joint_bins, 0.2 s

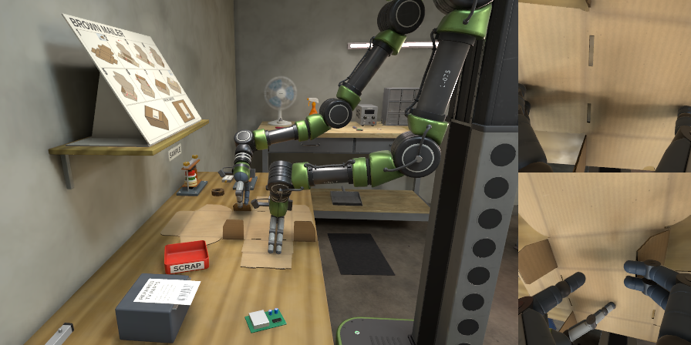R joints -7 27 52 55 -77 85, 609 -31 58, 0 24 -97, -1 -97 -24, 48, tips 0 -33 130, 12 32 131, -12 32 131. L joints -11 4 78 40 -73 90, 487 80 -3, 8 1 -100, 0 -100 -1, 126, tips 0 104 126, 12 -102 129, -12 -102 129. Torso joints 737. Base. Camera 453 1032 498, 8 -96 -28, -100 -8 -1

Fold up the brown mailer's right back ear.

141 123 147 126 109 132 97 128 128 128 128 128 128 128 128 128 128 128 128 128 128 128 255 128 127 129 128 128 128 128 128 128 128 128 128 128
